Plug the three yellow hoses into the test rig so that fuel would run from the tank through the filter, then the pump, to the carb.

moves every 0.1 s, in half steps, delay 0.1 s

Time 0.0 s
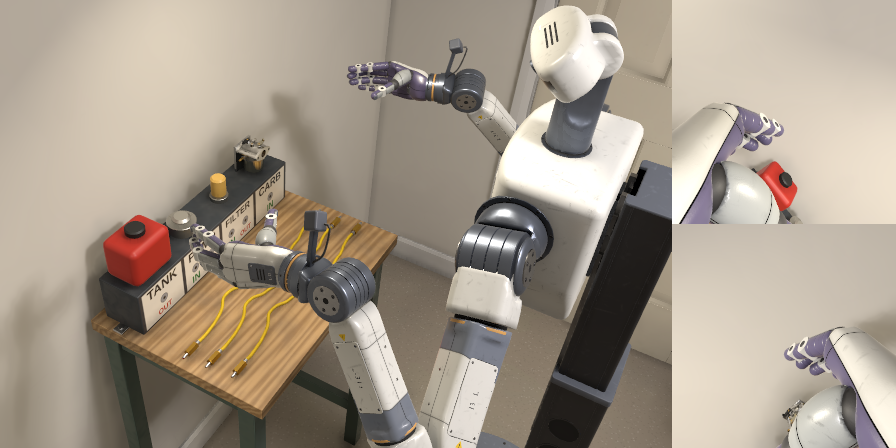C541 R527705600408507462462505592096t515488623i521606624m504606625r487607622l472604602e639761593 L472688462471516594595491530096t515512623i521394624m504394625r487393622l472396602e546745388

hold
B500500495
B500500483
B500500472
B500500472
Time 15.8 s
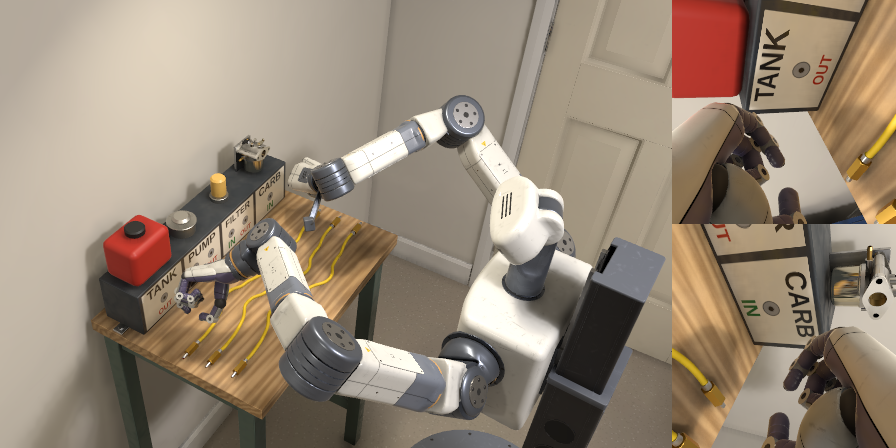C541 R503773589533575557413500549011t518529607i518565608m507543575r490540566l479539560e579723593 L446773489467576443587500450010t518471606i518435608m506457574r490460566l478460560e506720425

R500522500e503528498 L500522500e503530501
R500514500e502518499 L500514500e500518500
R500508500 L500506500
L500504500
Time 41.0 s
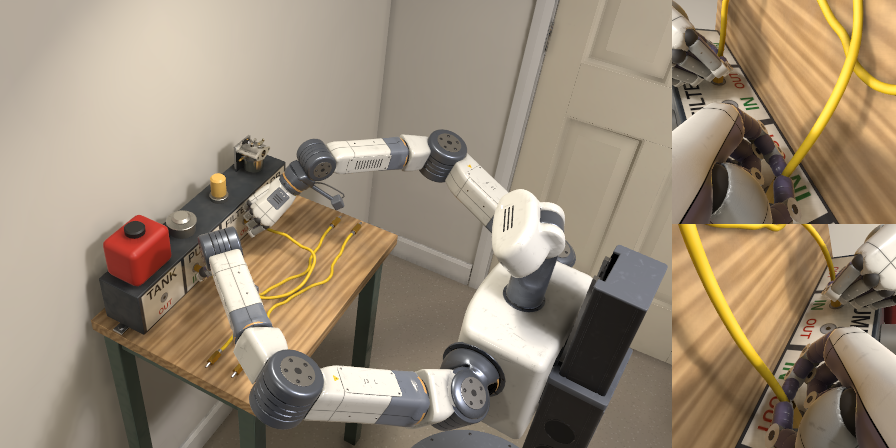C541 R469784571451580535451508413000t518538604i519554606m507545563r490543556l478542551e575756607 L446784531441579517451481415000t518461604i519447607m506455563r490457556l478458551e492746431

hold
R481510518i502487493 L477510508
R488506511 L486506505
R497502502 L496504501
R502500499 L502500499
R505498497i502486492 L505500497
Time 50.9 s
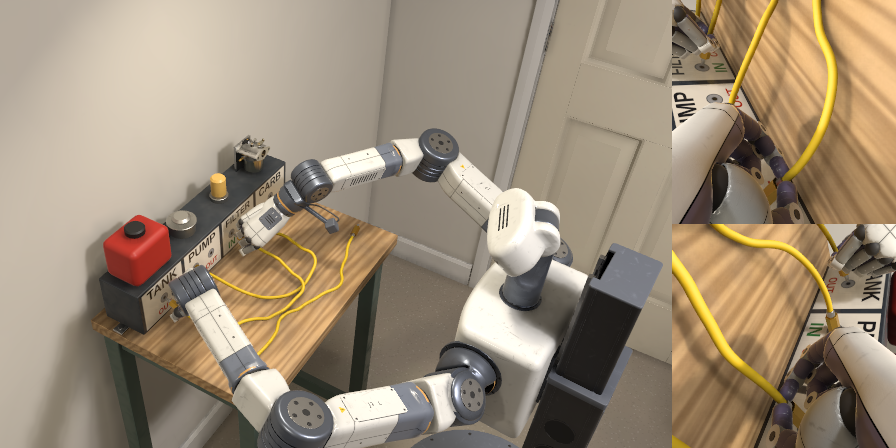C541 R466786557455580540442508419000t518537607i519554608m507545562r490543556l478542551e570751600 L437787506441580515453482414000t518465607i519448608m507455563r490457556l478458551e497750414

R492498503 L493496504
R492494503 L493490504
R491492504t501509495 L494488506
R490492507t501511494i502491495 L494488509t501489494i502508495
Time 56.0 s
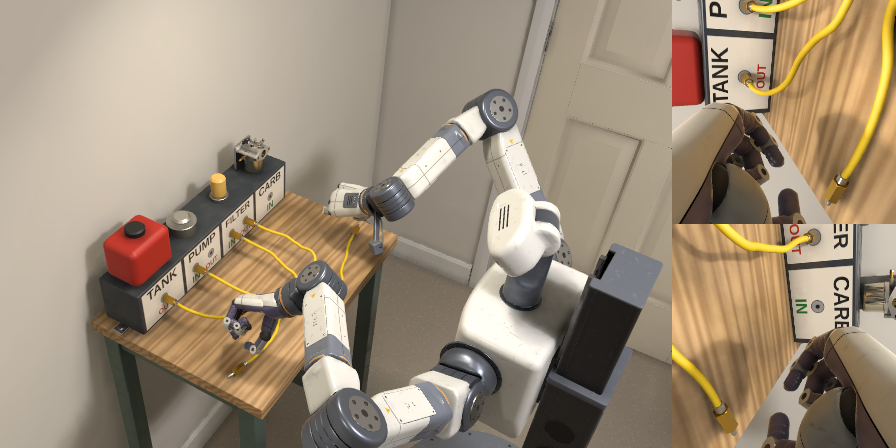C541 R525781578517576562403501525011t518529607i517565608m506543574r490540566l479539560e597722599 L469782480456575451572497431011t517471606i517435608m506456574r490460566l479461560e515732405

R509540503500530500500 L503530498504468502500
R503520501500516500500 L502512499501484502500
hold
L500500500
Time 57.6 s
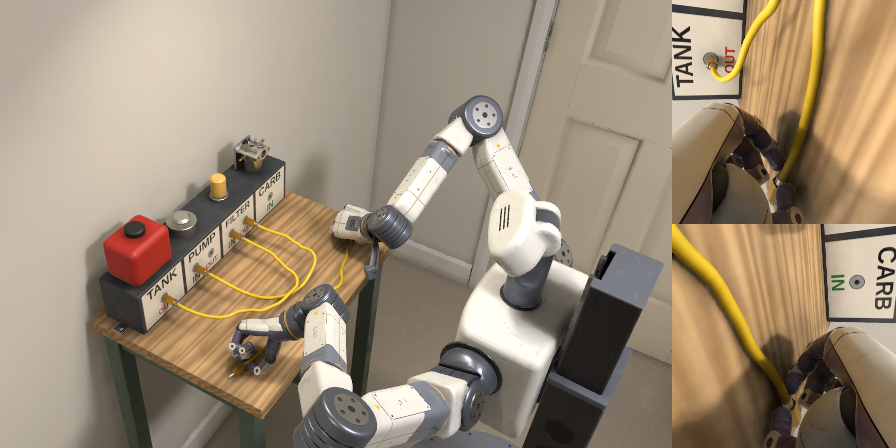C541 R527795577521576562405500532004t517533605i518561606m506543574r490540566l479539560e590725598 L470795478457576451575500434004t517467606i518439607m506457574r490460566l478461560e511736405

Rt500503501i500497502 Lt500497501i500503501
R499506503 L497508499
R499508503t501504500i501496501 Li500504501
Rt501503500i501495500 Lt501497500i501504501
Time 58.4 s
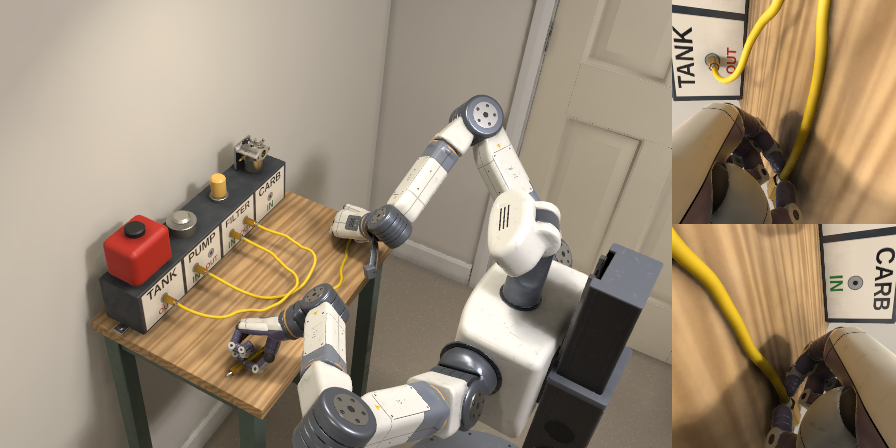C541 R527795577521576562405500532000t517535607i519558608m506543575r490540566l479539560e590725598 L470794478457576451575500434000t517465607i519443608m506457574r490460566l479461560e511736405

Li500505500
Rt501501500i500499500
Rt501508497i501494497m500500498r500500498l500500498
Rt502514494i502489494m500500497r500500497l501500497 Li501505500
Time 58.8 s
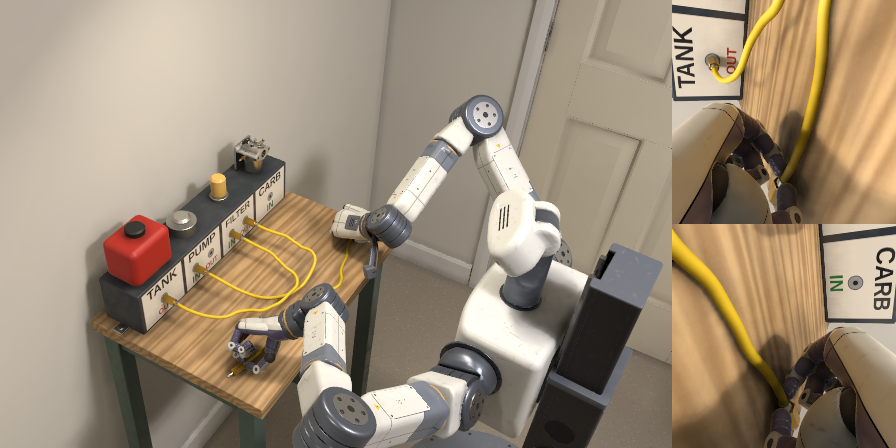C541 R527795577521576562405500532002t517533606i519556607m506543575r490540566l479539560e590725598 L470794478457576451575500434001t517467607i519445608m506457574r490460566l478461560e511736405

Rt502516492i503486492m500500497 Li501505499
Rm500500497r500500497l501501497
Rm500500497r500500497 Lt501495498i501504498l500500499
Rm500500497l500500498 Lt501489495i502509495m500500497r500499498l501500498
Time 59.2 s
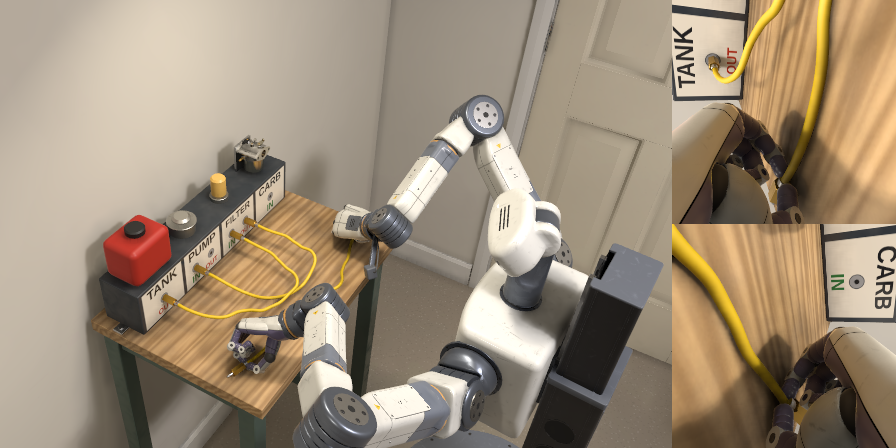C541 R527795577521576562405500532000t517536605i519553606m506543571r490540563l479539557e590725598 L470794478457576451575500434001t517467607i519446608m506457574r490460566l479461560e511736405

Rt502514492m500500497r500500497l500500498 Lt502484491i503514491r500500497l501500497
Ri502488493m500500497l500500498 Lt501484491i501514491m500500497r500500497
R497500499m500500497r500501497l500501498 L502504499i500513492m500500497r500500497l501500497
R497488499m500500497l500501498 L497480499t501485492m500500497r500500497
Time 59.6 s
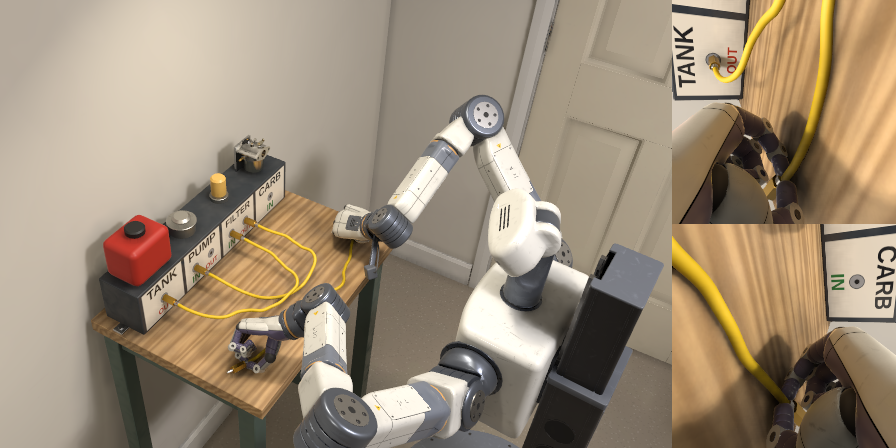C541 R527795577521576562405500532000t517537605i519553606m506543567r490540559l479540554e590725598 L470795478457576451575500434000t518465606i520448607m506457571r490460563l479461557e511736405

R493468500502492499500r500501498 L496450512497508499500t501486493m500500497r500500497l500500498
R486448505501474497500t501510495i501490496m500501498r500501498l500501498 L498424533496526498500t501490495i502509495m500500497r500500497l500500498
R475444510498458497500t501506497i500494498m500501498 L499420556495542496500t500493497i501507497m500500497l500500498
R460452515498448497500r499501499l500501499 L497434577494552494500t501492496m500500497r500499497l500499498
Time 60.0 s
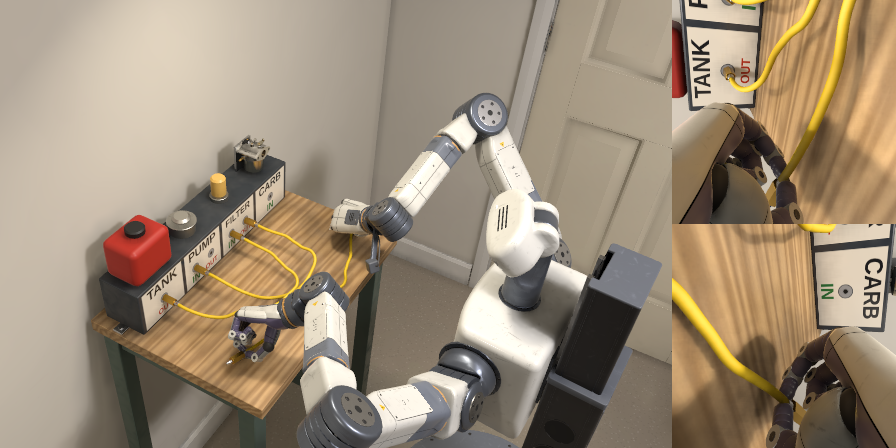C541 R525789578517575563403501525000t518537606i520553606m506544564r490541557l478541552e594724600 L470786481454576453569498428000t518465606i519448607m507456567r491460560l479461554e514733404

R447466519498444497500t501509496i501493497m500501499r499502499e541522542 L493458594492556496500t501490495i502509495m500500497l500499498
R440480521497442495500t501511495i501491496e532532544 L492478602492558496500t501487493i502511493m500499498
R438492523498440497500t502512493i502490494r500501500e522542543 L491492605494558494500t501486492i502512492r499499499l500499499
R435502522498440497500t502514492i501488493e514548542 L491500608494558494500t502484491i503513491m500499499
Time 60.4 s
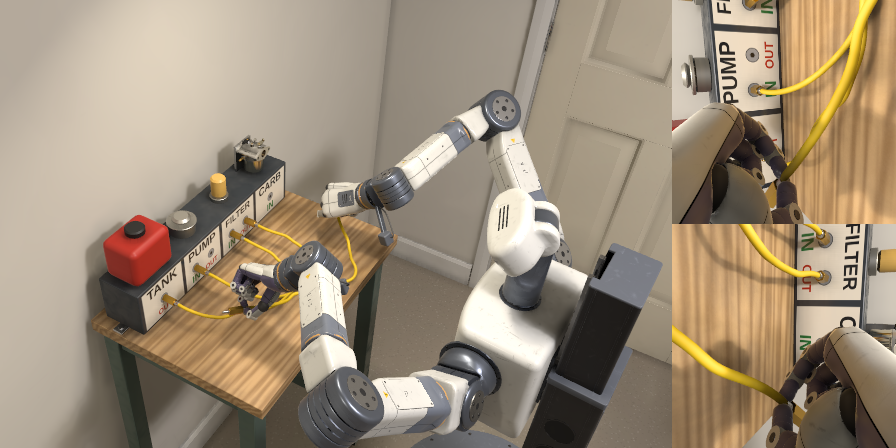C541 R514781581494576564401505485000t518536607i520553607m506545562r490543555l478542551e603728608 L468775500441575470536491407000t518465607i519448608m507456564r491459557l479460552e513729410

R434506523498440497500t501516491i498487492e505550535 L488510607494558494500t501483490i502515490r499498499l500499499
R435510525495440496500t502517490i501486491e497552531 L485520602494558494500
R440514526495440496500 L479530594494560494500
R448518523498442497500 L473540578494560494500
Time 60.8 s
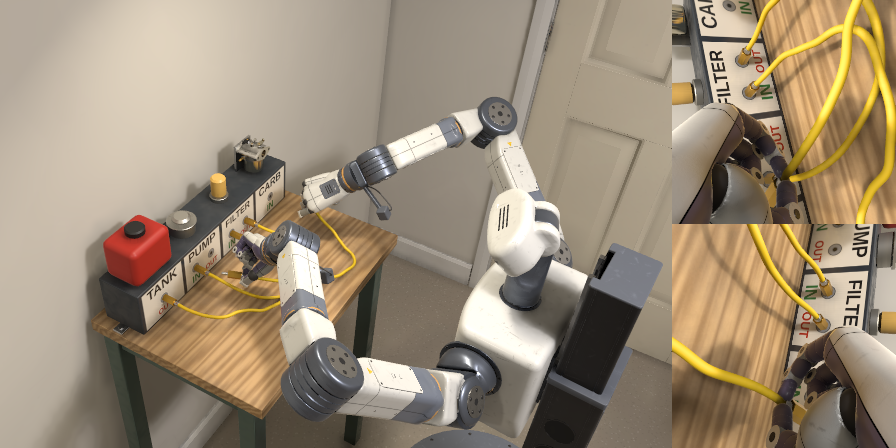C541 R500781586470578555417507445000t517537607i520553608m506545562r490543556l478542551e604738615 L466776524436577492494485401000t518465607i520448608m507455563r490458556l478459551e505728423

R457520519498446497500 L473544557494554494500i503515490
R468518514498454497500 L475542534497544495500
R482512510499468498500 L483530518498532497500
R493506504500484500500t502515491i502487492
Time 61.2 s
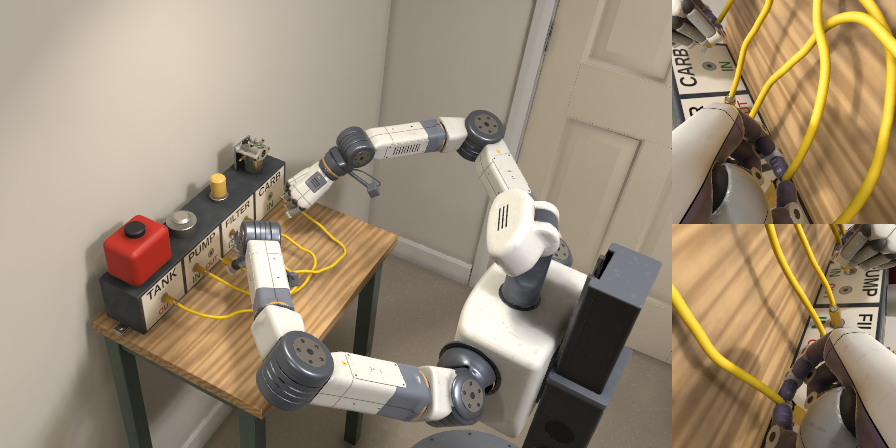C541 R490785589455581538444508417000t517537607i519553607m506545562r490543556l478542551e599751620 L460785538441579513457482412000t518465607i519448608m507455563r490457556l478459551e496738432

Rt501511494i501491495 L500504500t501487493i502512493
Rt501508496i501493497 Lt500492496i501508496l500499500
hold
R500500500
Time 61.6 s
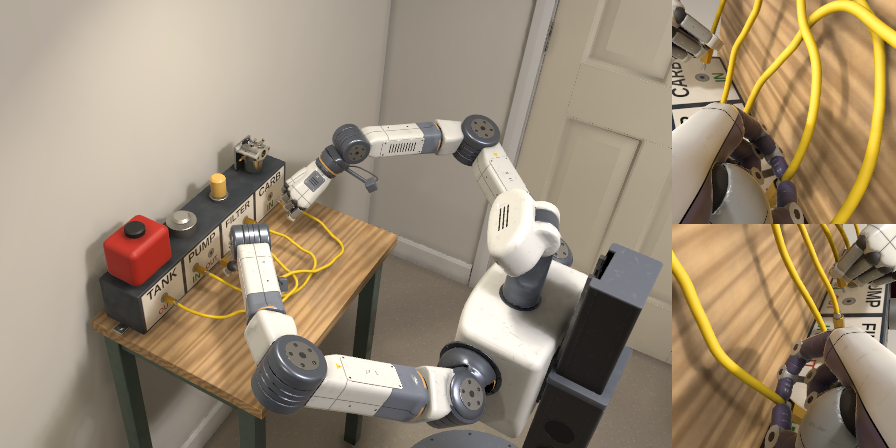C541 R489786590452581535450507414000t518536607i523553608m506545562r490543556l478542551e598753620 L460786539442580516451482415000t518465607i519448608m507455563r490457556l478458551e494740433

Rt501509495i500493496
hold
hold
R496502501500506500500 L497496502
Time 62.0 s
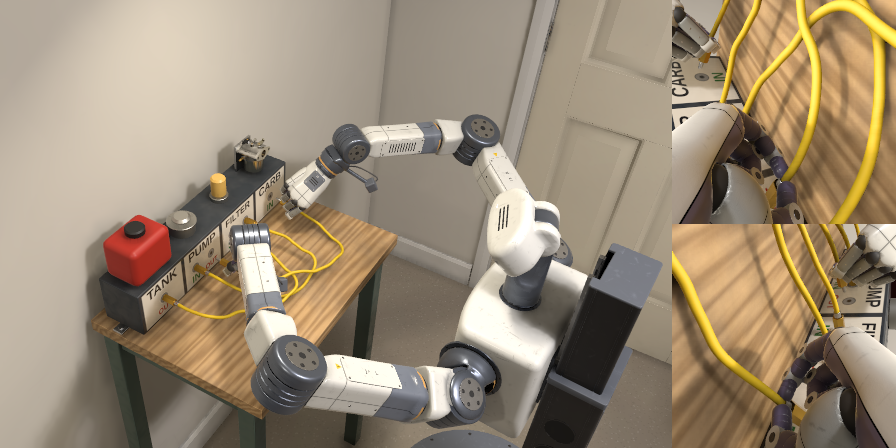C541 R489786590452581535450507414000t517536607i520553608m506545562r490543556l478542551e598753620 L460787538442580516451482415000t518465607i519448608m507455563r490457556l478458551e494740433

R492504503501512502500 L494494506
R489506502501514502500 L494494509
R489504502500512500500 L494496509
R489502505500510500500e492486491 L491496508
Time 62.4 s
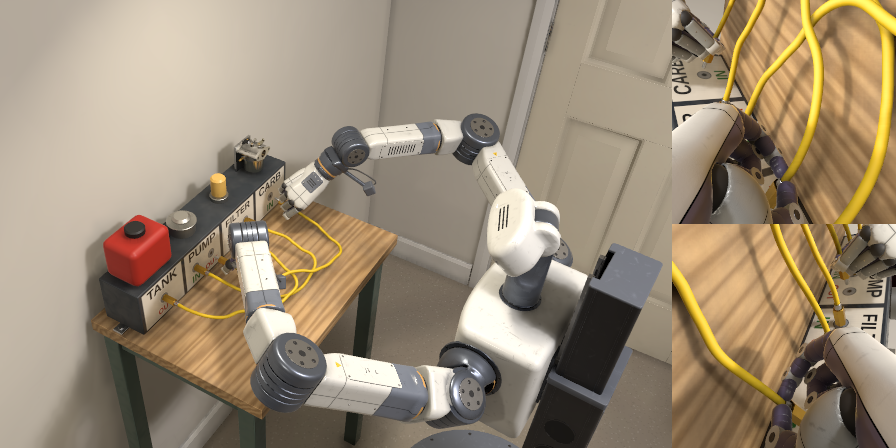C541 R488787590454580538444507417000t518536607i520553608m506545562r490543556l478542551e598752620 L459786539442580516451482415000t518465607i519448608m507455563r490457556l478458551e494740434

R488502508500506500500 L490498507
R490502507 L490498507
R491500504 L490500507
R492494503 L492498506
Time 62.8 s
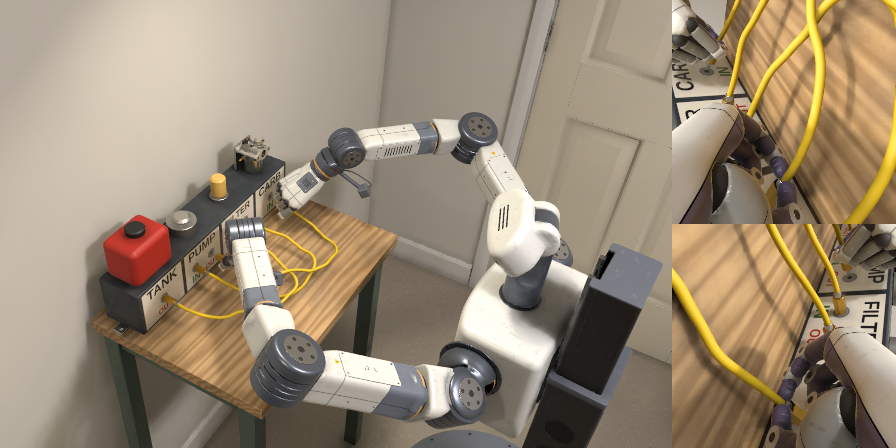C541 R485787592456580540440507420000t518536607i520553608m506545562r490543556l478542551e596750618 L457785541442580516451482415000t518465607i519448608m507455563r490457556l478458551e493740436

R492490503 L492498503
R494486502 L492496503t501490495
R494486502t501510495i500492496 L491496504t501489494i502510494
R492490503t501512494i501491495 Lt501487493i502511493
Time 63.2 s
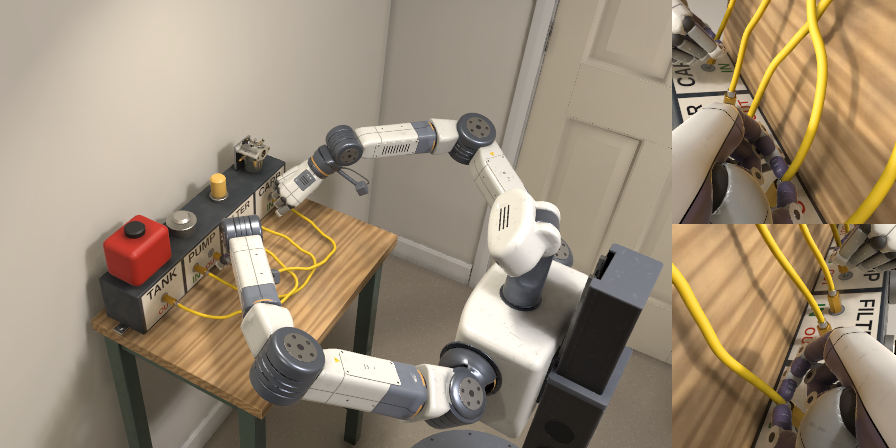C541 R484785592456580540440507420000t518536607i520553608m506545562r490543556l478542551e595750618 L456784542442580516451482415000t518465607i519448608m507455563r490457556l478458551e493740437

Rt501513493i502489494 Lt501486492i502512492
Rt502515492i503488493 Lt501484491i502514491
Rt502516491i503487492 Lt501483490i502515490
Rt502518489i503486490 L493502504
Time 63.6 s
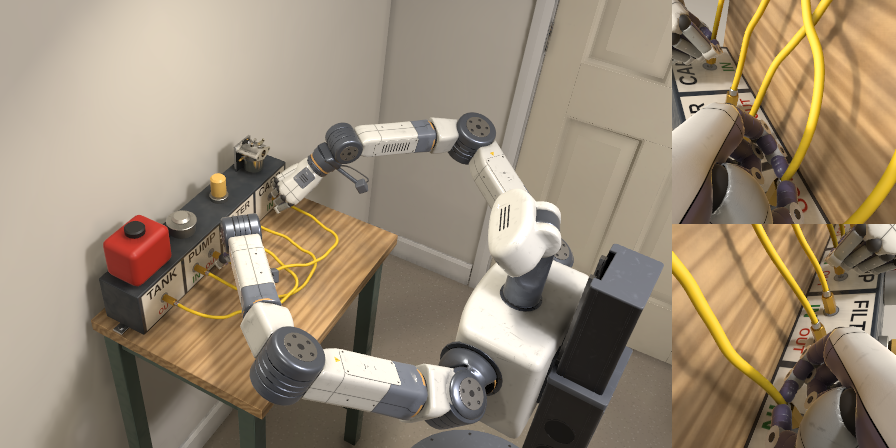C541 R484784591456580540440508420000t518536607i519553608m506545562r490543556l478542551e594750617 L455784542442580516451482415000t518465607i520448607m507455563r490457556l478458551e493740437

R488502511 L487504506
R481506515 L481506511
R480508516t502517490 L479506512
R479508519i503486491 L475506512
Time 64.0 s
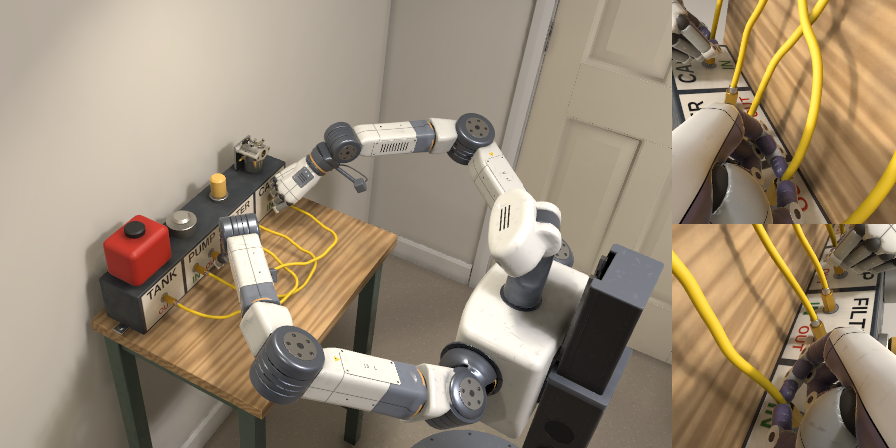C541 R483784592456580540440508420000t518536606i519553607m506545562r490543556l478542551e593751617 L454784542442580516451482415000t519465606i520448607m507455563r490457556l478458551e492741438

R476510521 L471508515
R472510523 L470510516
R479510519i503486492
Li502514492
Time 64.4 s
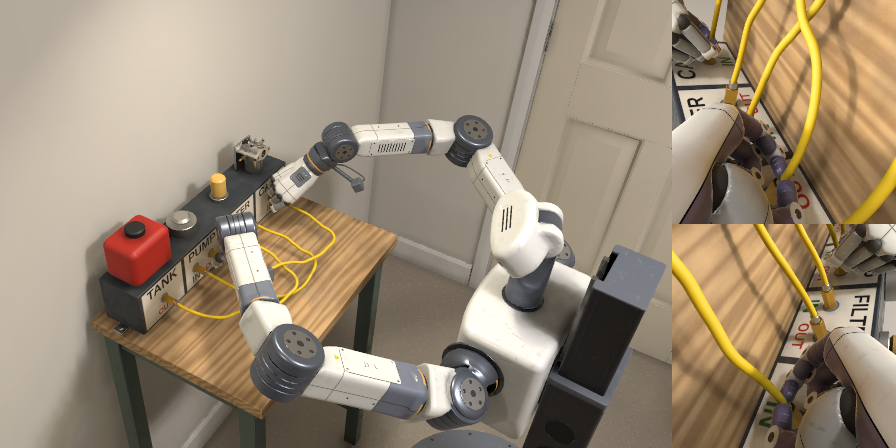C541 R482784593456580540441508420000t518536605i519552606m506545562r490543556l478542551e592752617 L453784543442580516451482415000t519465605i520448606m507455563r490457556l478458551e492741440

R480510521500502500500
hold
R482508520
R487506513 L486506507
R496502508 L495502503
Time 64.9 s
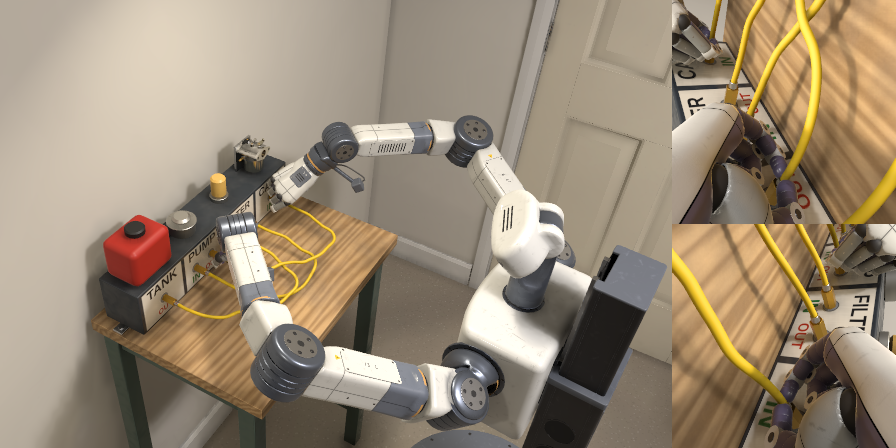C541 R482784593456580540441508420000t518536605i519552606m506545562r490543556l478542551e592752617 L453784543442580516451482415000t519465605i520448606m507455563r490457556l478458551e492741440

R501500502 L502500499t501483492
R506498498e509486499 L506498498
R505498497e506488498 L506498498
Rt502515491i503487492 Lt501487493i502511493
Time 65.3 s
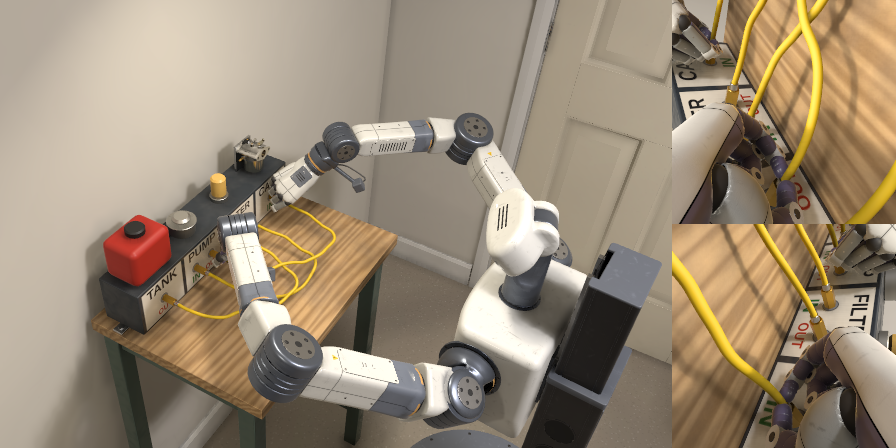C541 R482784593456580541440508420000t518537607i519553608m506545562r490543556l478542551e593750617 L454784543442580516451482415000t518465607i520448608m507455563r490457556l478458551e492740438

Rt502516490i503486491 Lt500489494i501510494
Rt502517490 Lt501488493i502511493
Lt501487493
R502500499t501508498i501495498m500500502r500499502l500499501 L502500499t499495499i499503499m500500502r500501502l501501502
